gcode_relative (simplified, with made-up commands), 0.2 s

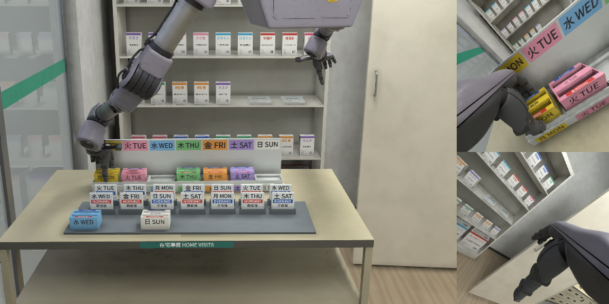R 768 -443 308, 25 -39 -89, 82 -40 41, 96, tips 15 -12 123, 26 105 124, 5 106 125, -16 106 122, -40 102 103. L 433 497 66, 19 -6 -98, -95 23 -20, 53, tips 15 -11 125, 23 -79 125, 5 -79 126, -12 -42 56, -28 -39 51. Base. Camera -1412 593 700, 92 -26 -30, -27 -96 0

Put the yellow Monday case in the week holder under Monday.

T2 G91 G1 X-0.3 Y1.0 Z10.3 A0.0 B0.0 C0.0 S53.6
T2 M100 (thumb) 0.8 1.0 0.1
